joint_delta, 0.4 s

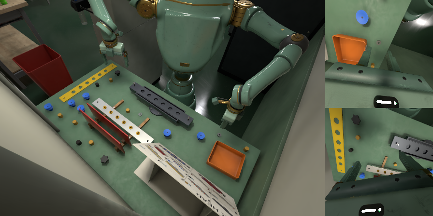R joints -1 125 -15 137 118 -59 55, 287 -378 1065, 0 0 -100, 0 100 0, 110. L joints 99 37 -114 86 -108 82 -90, 517 227 982, 0 0 -100, -92 40 0, 42. Torso joints 400. Base. Camera 964 -22 1657, -58 -8 -81, -16 99 2

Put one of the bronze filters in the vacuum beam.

L439526514340526475559500 B500500500
